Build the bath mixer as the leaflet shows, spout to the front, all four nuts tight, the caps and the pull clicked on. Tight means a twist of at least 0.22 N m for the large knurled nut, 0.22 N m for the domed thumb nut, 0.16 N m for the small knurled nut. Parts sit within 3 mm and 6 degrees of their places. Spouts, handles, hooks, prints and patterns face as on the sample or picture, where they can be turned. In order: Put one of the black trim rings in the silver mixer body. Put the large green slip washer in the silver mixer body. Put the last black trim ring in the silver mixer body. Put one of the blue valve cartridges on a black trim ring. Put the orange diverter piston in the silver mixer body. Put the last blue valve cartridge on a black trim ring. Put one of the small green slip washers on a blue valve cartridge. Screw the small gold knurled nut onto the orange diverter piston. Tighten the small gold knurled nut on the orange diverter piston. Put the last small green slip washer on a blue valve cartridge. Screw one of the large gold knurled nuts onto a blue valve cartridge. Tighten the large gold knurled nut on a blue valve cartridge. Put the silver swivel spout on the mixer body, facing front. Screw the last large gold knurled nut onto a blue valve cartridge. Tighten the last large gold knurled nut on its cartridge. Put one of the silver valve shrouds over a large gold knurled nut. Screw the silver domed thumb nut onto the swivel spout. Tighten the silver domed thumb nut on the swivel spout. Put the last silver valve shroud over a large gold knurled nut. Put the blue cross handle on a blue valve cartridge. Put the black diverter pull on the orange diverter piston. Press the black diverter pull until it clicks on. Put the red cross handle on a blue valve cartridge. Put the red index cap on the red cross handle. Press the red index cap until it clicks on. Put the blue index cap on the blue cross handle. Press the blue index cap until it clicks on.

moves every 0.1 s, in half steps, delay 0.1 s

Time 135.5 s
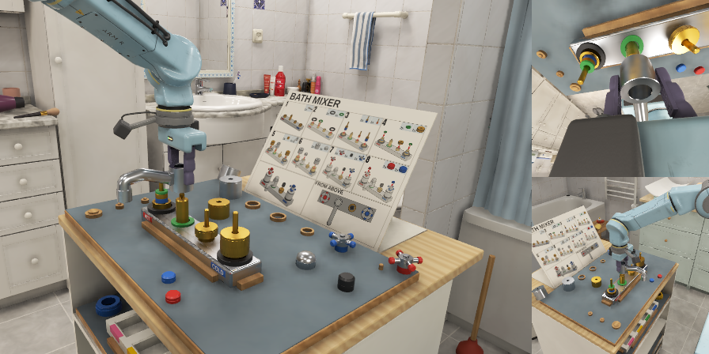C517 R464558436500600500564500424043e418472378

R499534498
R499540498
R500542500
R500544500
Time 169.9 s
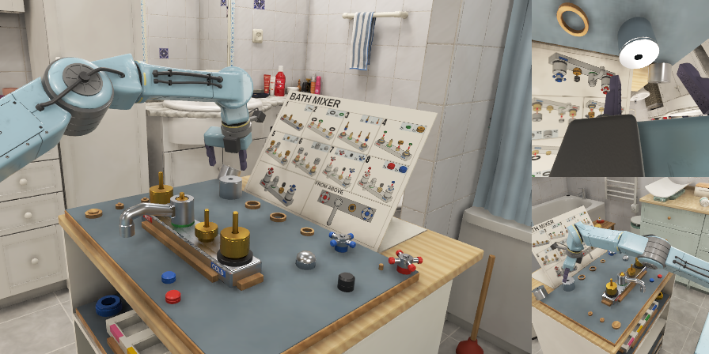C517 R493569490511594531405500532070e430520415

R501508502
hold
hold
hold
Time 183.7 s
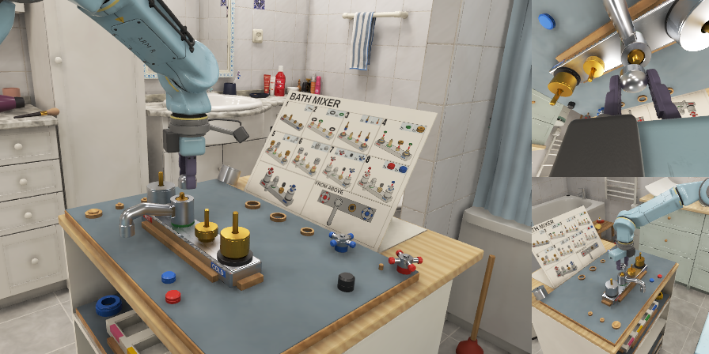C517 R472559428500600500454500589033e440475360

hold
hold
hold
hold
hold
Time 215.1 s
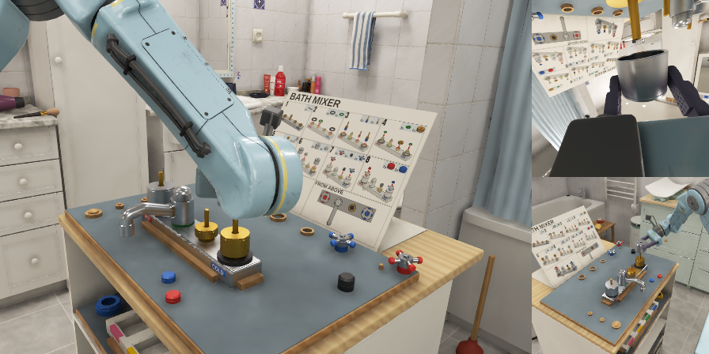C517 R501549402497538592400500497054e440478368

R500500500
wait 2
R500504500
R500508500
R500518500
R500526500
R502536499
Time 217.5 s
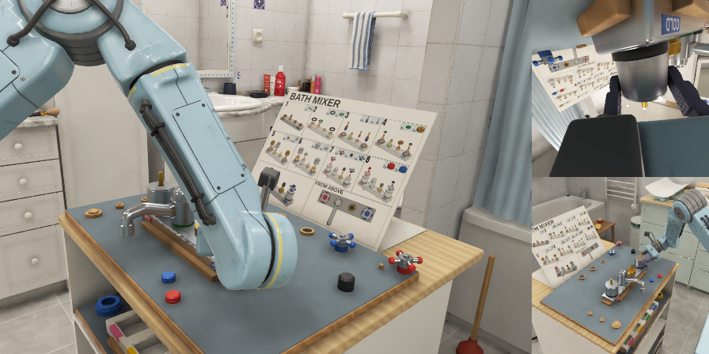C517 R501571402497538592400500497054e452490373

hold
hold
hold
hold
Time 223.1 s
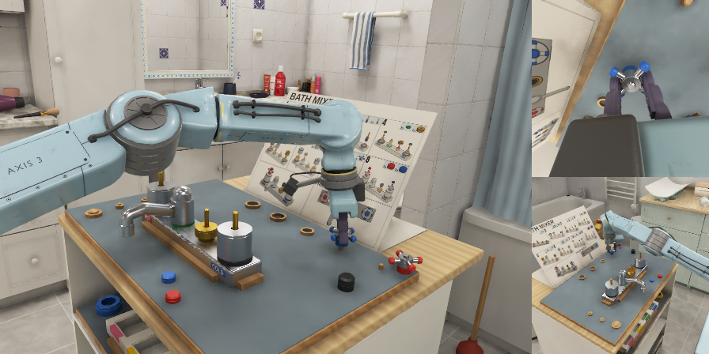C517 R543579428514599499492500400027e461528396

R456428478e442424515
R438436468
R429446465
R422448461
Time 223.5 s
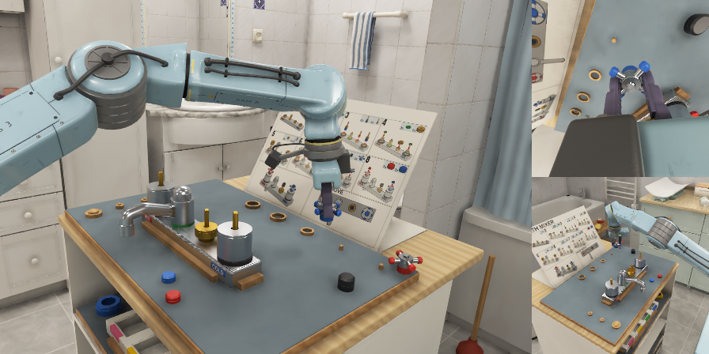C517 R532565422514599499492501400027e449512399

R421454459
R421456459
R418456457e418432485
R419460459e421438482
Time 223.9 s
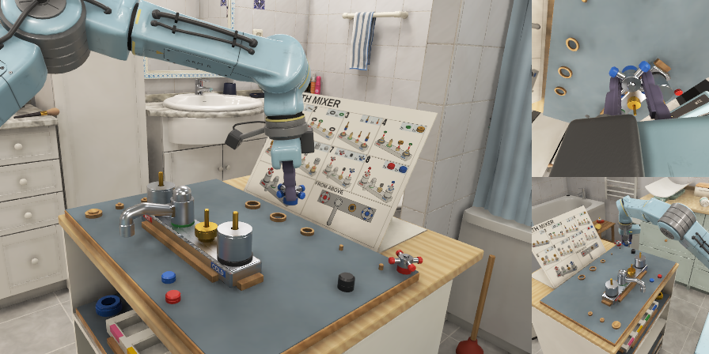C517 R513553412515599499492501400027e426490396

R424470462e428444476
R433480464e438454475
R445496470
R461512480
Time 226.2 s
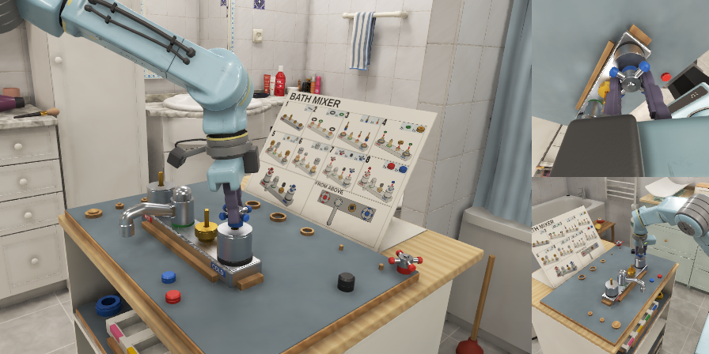C517 R495562403515599499492500400027e412482394

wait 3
R500514500
R500508500
R500504500
R500500500501498502512
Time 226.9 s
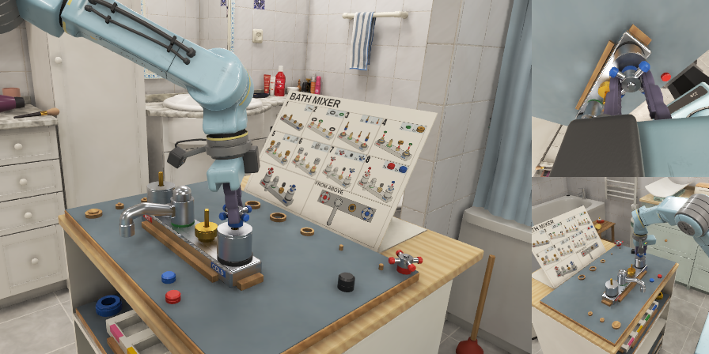C517 R495562403515599499492500400027e412482394

R500500500501500502500
R499500498500502500500
hold
hold
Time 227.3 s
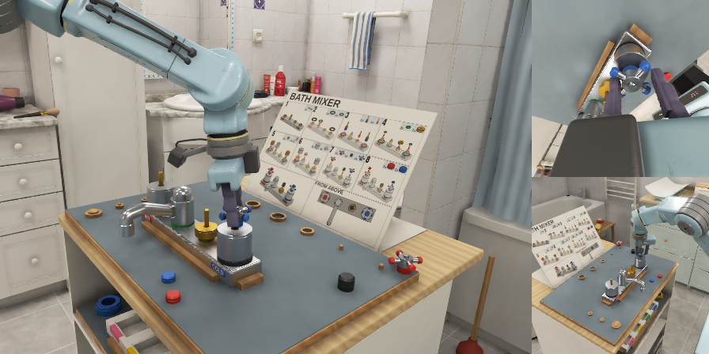C517 R495562403514599499492500400039e412482394

R498488501
R496476501
R498468501e491494497
R504470501500498500500
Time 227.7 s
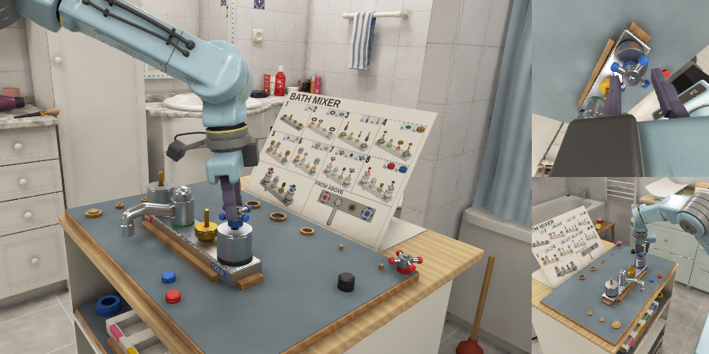C517 R495557403514599499492500400039e411481393

R524482497501492502500
R546498493499486504500
R569514488500480506500
R581526486500474508500
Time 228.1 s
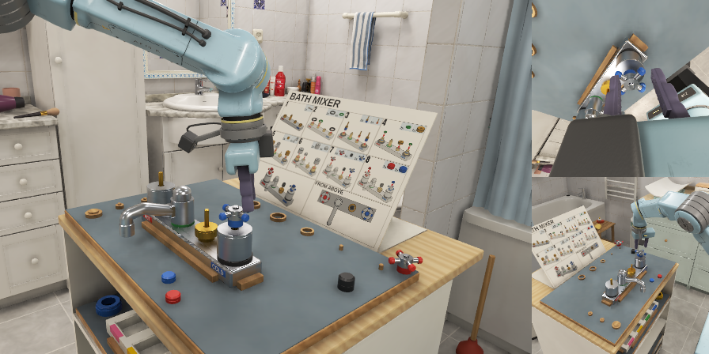C517 R502556402512599499500499400039e416481392

R591532483500472508500
R588534486500472508500
R585538485498474507500
R583542484498476507500
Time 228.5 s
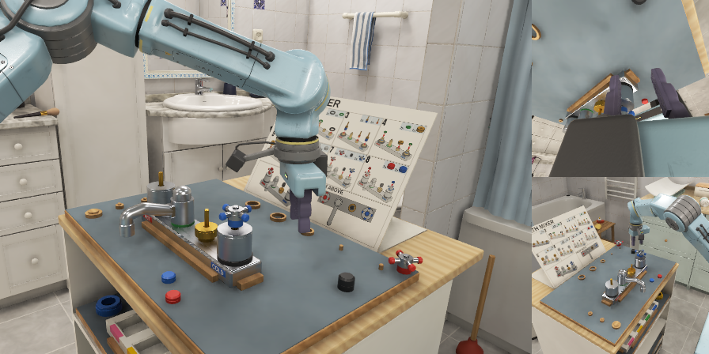C517 R521562399505600501521500402039e437490389

R570544490500478506500
R557544489499482504500
R538542495499488502500
R524538497500492500500e526536503
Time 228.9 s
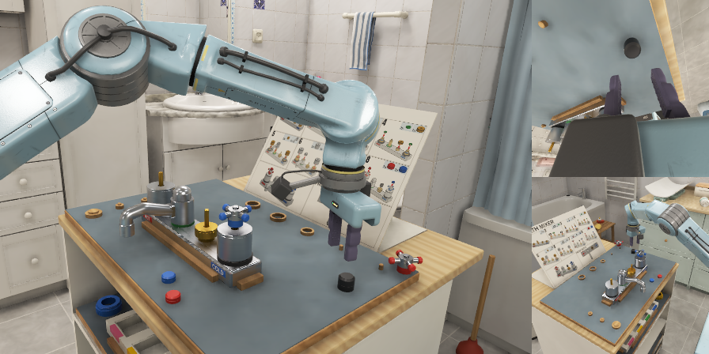C517 R535572396501600500535500406039e454502386

R512528498500496500500
R504518499
R500508500
hold
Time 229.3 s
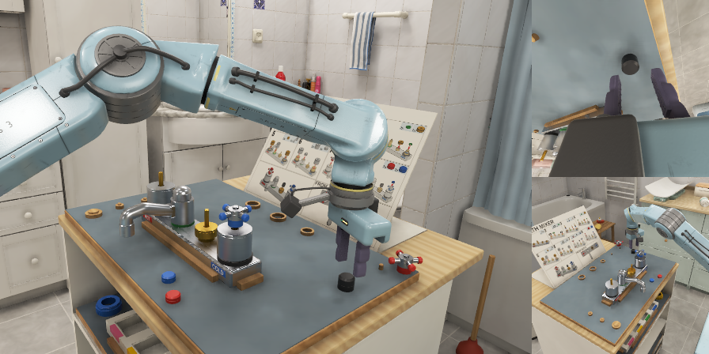C517 R538577396500600500538500407039e458508386

hold
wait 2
R500504500
R498510501
R499518502
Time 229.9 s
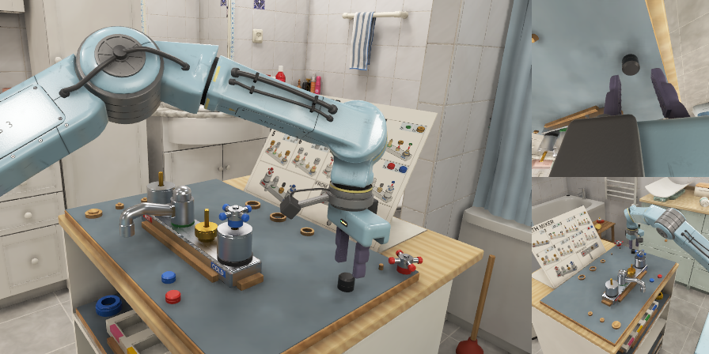C517 R538578396500600500538500407039e458508386

R501522502
R500526500
R499528498
R501522498
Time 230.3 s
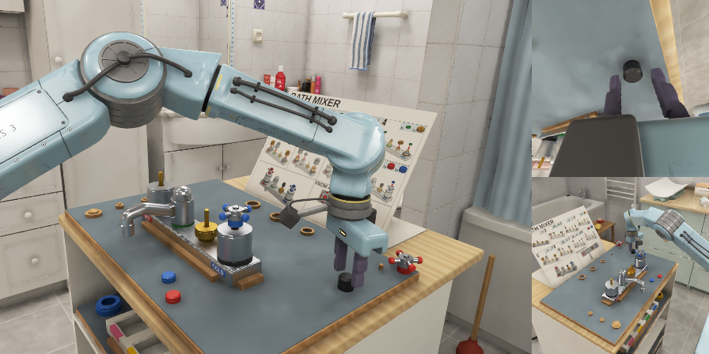C517 R537582396500600500538500407039e459510387

R503514497500498500461
R501506498500500500500
hold
hold
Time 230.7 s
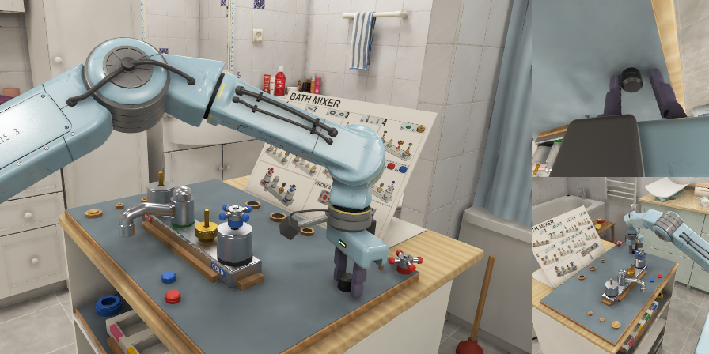C517 R538586396500600500538500407032e460511387

hold
hold
R500486500
R496468501
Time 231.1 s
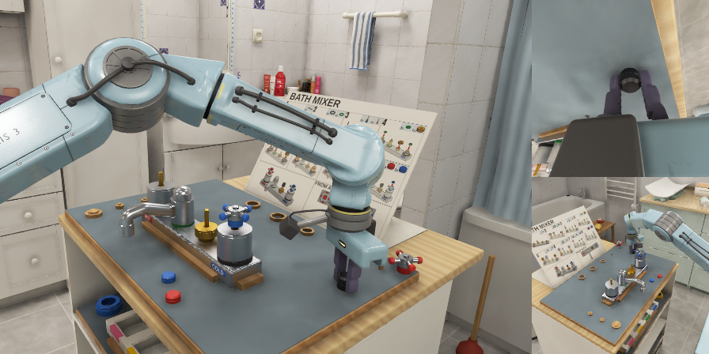C517 R538586396500600500538500407024e459511387

R488444503500498500500
R478426509500496500500
R456422515500492500500
R438426523500490500500
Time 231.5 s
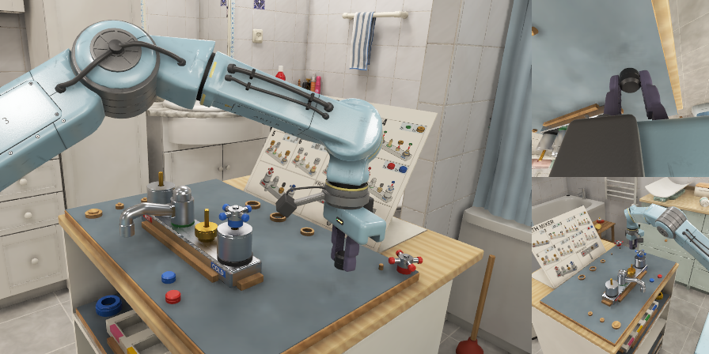C517 R535575397500600500539500408024e456505386

R423440529500488500500e429440513
R418452533500486500500
R412462534498484501500
R410468533499484502500
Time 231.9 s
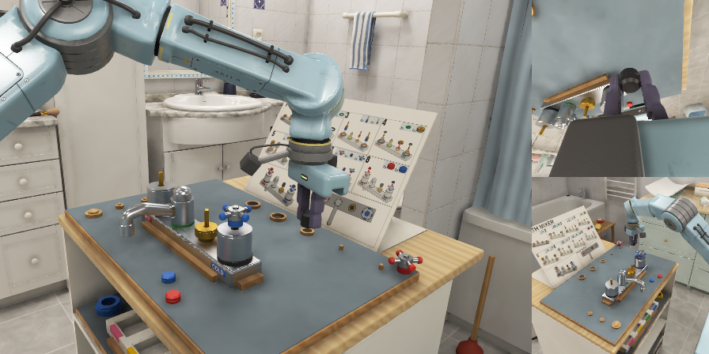C517 R520561403501600500547500412024e441492388

R408470536501484502500
R410470535500484500500
R408472536500484500500
R410482533500486500500e433468493
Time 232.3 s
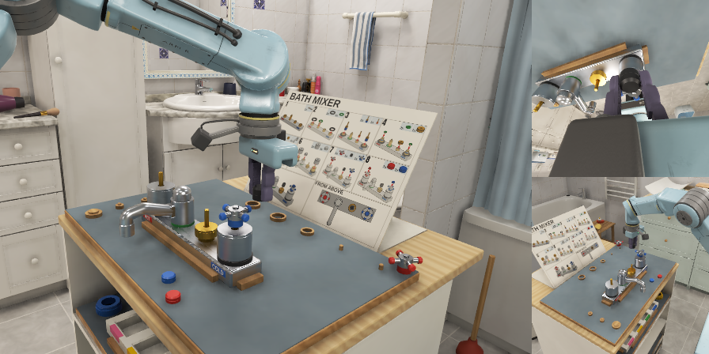C517 R500554410501600500557500418024e424481386

R419500530500486500500
R431518527500488500500
R457532517501492502500
R476538509
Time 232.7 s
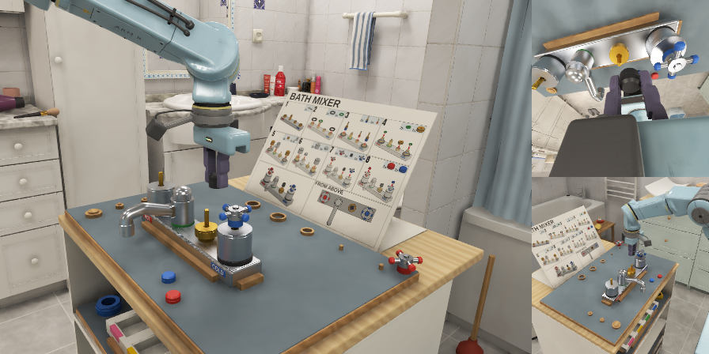C517 R482554417501600500566499424024e412475385

R490532503
R496520501
R500508500
hold
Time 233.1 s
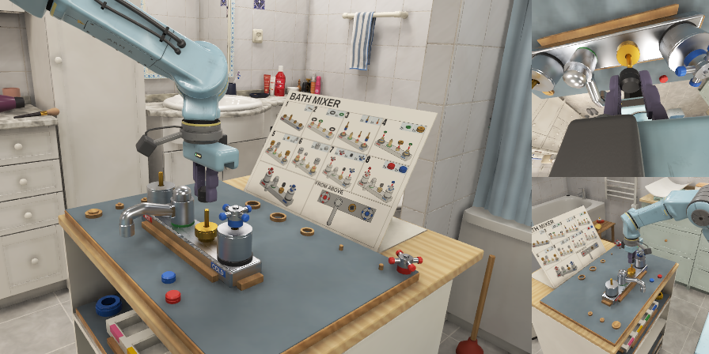C517 R479560418500600500567500425024e411476386

hold
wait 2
R502504499
R501508498
R501512498
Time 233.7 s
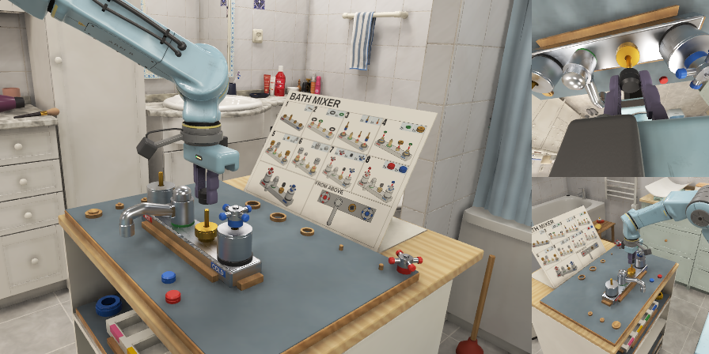C517 R479561418500600500567500425024e411476387

R502514499
R500518500
R499520498
R499516498
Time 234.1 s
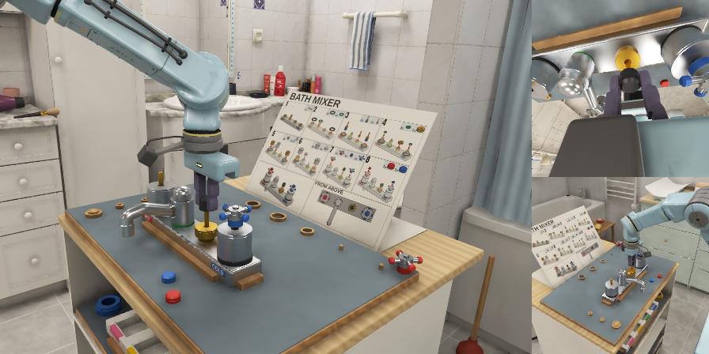C517 R479565418500600500567500426024e412477387

R500512500
hold
R500502500
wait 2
R500502500498500501511
hold
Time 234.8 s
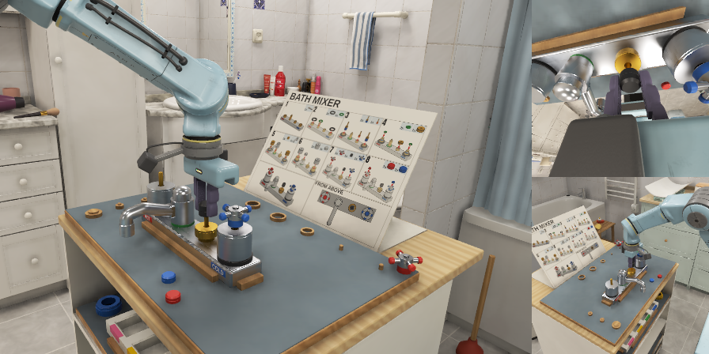C517 R479567418500600500567500425024e412478388

hold
hold
hold
hold
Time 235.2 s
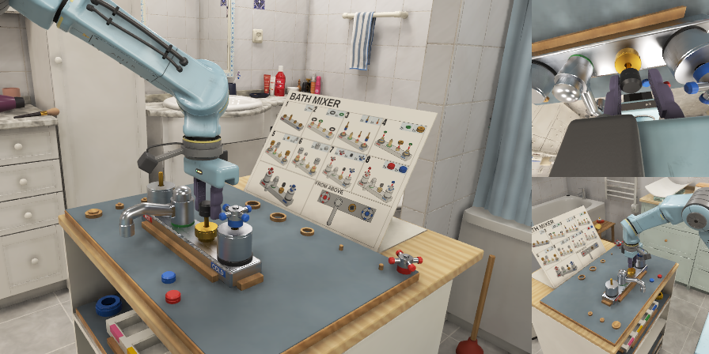C517 R479567418500600499567500425035e412478389

hold
R501488502
R499474502500502500483
R500462500
R503458495500500500500e490488488
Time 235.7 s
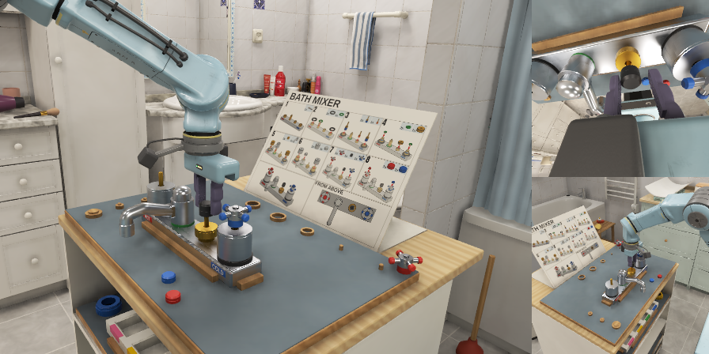C517 R479564418500600500566500425035e412477388

R512476486
R518500482
R516518485
R506526492
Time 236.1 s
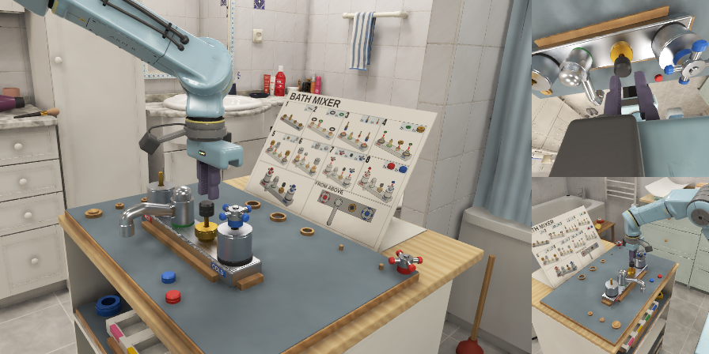C517 R481559416500600500566500425018e412476386

R501528498
R500526500
R500532500
R500536500
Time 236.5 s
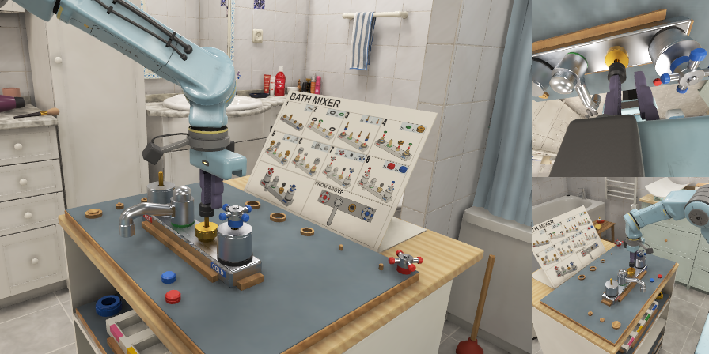C517 R482562415500600501566500425018e414476386

hold
R500536500
hold
hold
R502504499
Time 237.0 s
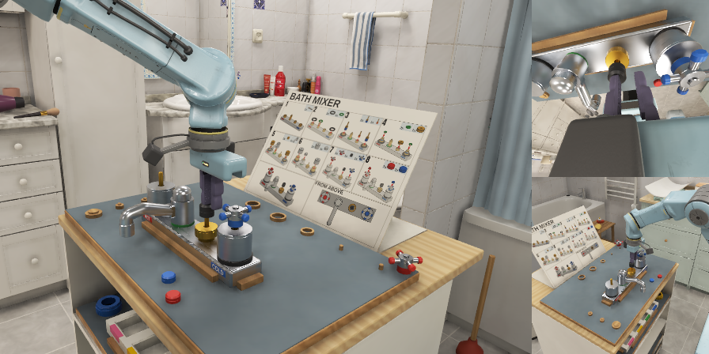C517 R482562415500600501566501425018e414476386

R510476497498500499522
R538458493503498495500
R566460491506496492500
R589484490506494492500
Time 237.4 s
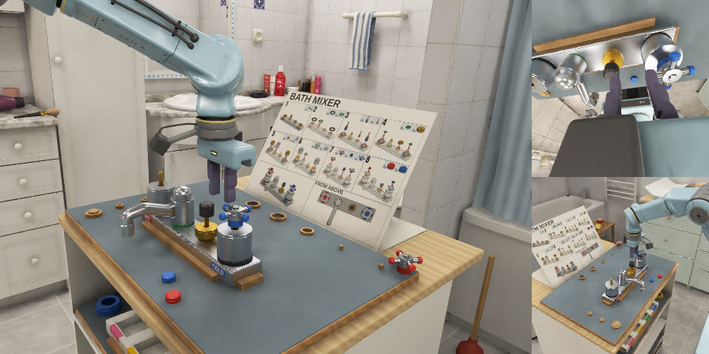C517 R488556414502600502567500426038e415476384

R599502489508494491500e561530509
R607514487509494489500
R607518489511494488500
R607518487512494490500
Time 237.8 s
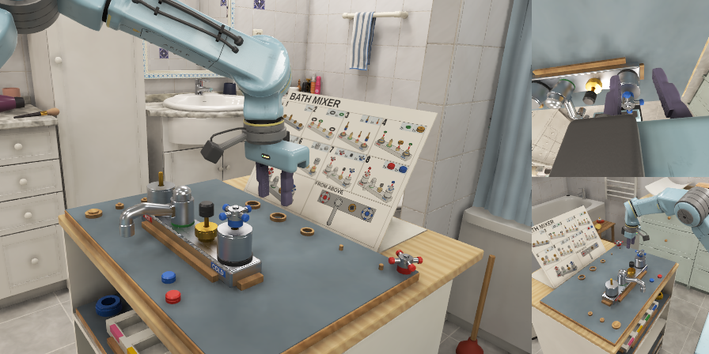C517 R509557411509599508571499429040e428481385

R607518487512494490500
R607520487509494489500
R605520488509494489500
R605522489512494490500
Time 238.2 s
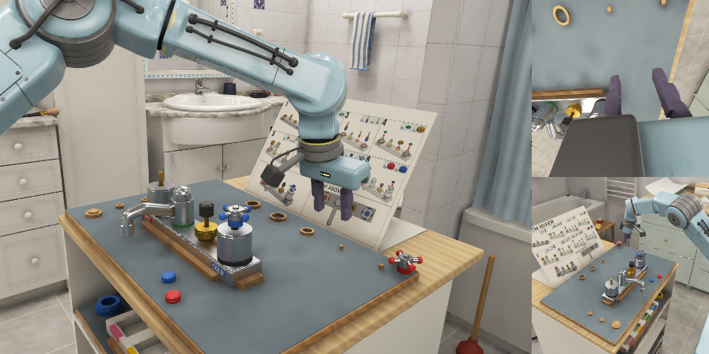C517 R533561408515598515574499433040e445491383

R603524490512494490500
R594530495510496491500
R579534499508496493500
R559538503507498496500
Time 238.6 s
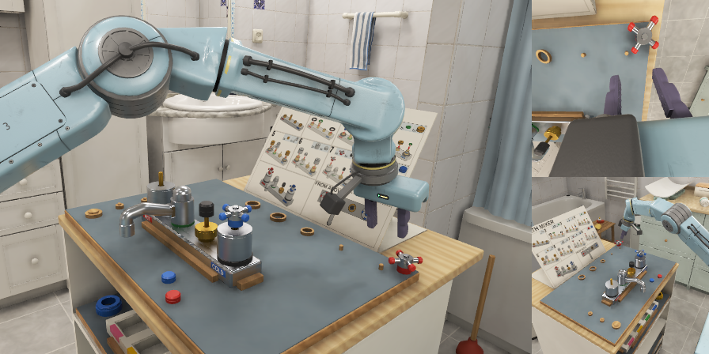C517 R554567406520595523577499436040e463505377

R541536504505500496500
R521528508
R509520508
R503508503
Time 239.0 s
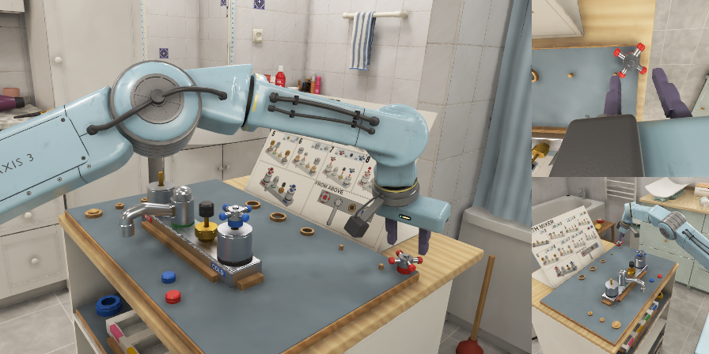C517 R562574407522594526577500436040e471517375

hold
hold
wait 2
R502506501500498500500
R503512503
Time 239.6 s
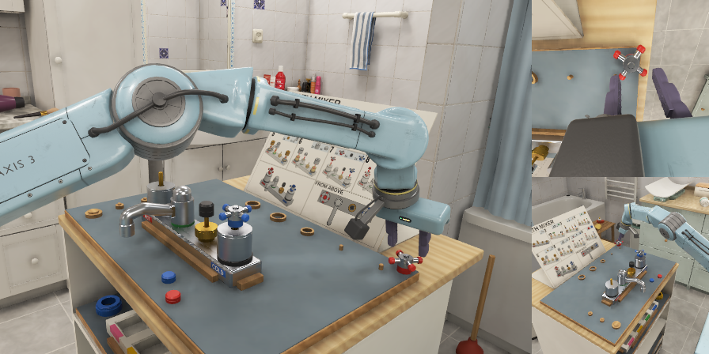C517 R562575407522594526577500436040e472518375

R506518505
R506522507
R506530507
R507530508
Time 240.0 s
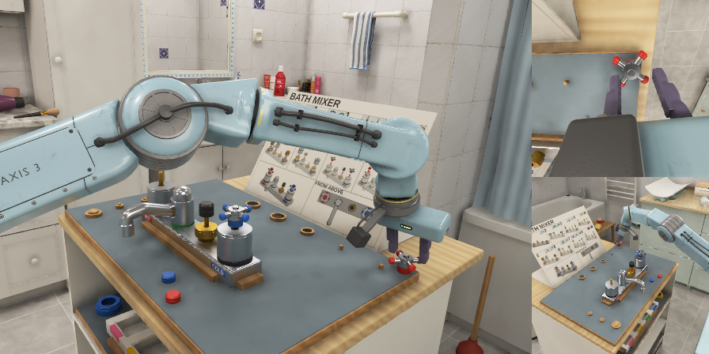C517 R563579408522594526577500437040e473521375

R506522507500498500500
R505516503500498500460
R504506499
R502502499500502500500
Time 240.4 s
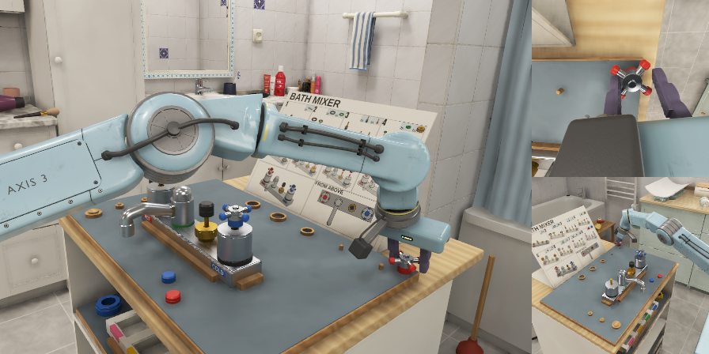C517 R564584409521594527578500437037e475526375

hold
hold
hold
hold
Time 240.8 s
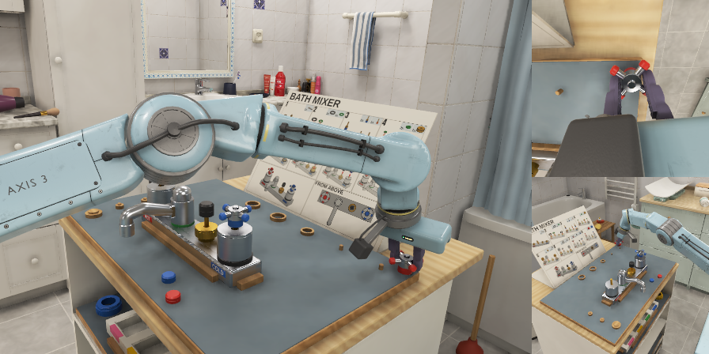C517 R565583409522594526577500437028e475526375

R498486501
R496470501
R488442503500498500500
R474426510500496500500e472452512
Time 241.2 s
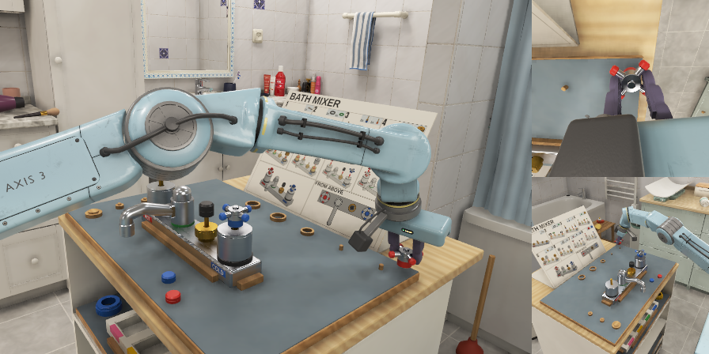C517 R564579409521594526577500437027e475524375

R447430518499492498500
R423446527500488500500
R409462531500486500500
R405476532500484500500
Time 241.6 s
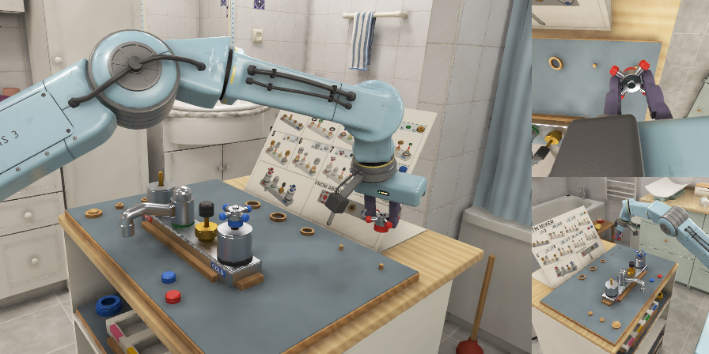C517 R551565414520594528582500442027e464509379

R403484533498484501500
R403486533498486501500
R401484534500486500500
R401484532500484500500
